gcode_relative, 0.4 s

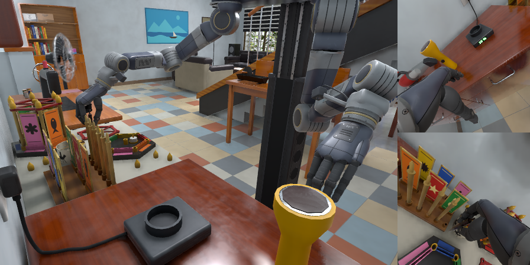R 612 -330 890, 5 0 -100, 100 1 5, 4, tips 15 36 124, 24 55 126, 6 55 125, -10 40 59, -21 40 54. L 351 379 894, 0 0 -100, -100 0 0, 96, tips 15 12 123, 21 -106 124, 4 -106 125, -13 -107 122, -28 -104 102. Base. Camera 829 547 1181, -59 -72 -37, -78 63 1

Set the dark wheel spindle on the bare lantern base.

T1 G91 G1 X-82.1 Y-27.3 Z0.9 A-0.1 B-0.3 C-0.1 S0.0
T1 M100 (middle) -0.5 1.0 0.8
T1 M100 (ring) -0.9 1.6 -1.3
T1 M100 (little) -0.3 1.2 -1.8
T2 G91 G1 X-0.3 Y-0.3 Z0.3
